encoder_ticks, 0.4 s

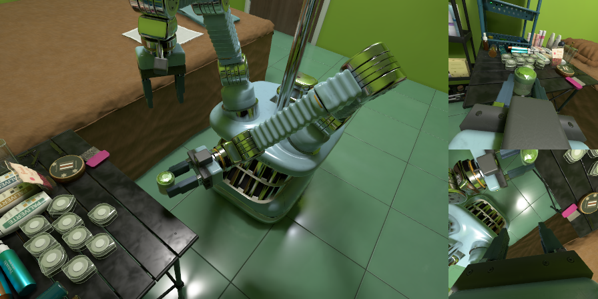R joints -35 30 -12 61 -13 97 143, 522 -81 205, -1 0 -100, 87 -49 0, 62. L joints -1 31 17 124 1 -49 -29, 628 31 71, 92 -36 -14, -36 -93 0, 38. Torso joints 117. Camera 863 337 577, -58 -39 -71, -62 78 8
1655,2395,1914,2742,1906,3156,3671,62,2034,2397,2243,3459,2061,1492,1723,38,117

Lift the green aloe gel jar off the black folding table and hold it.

1655,2522,1921,2633,1926,3142,3694,62,1959,2371,2257,3549,2162,1417,1684,0,117
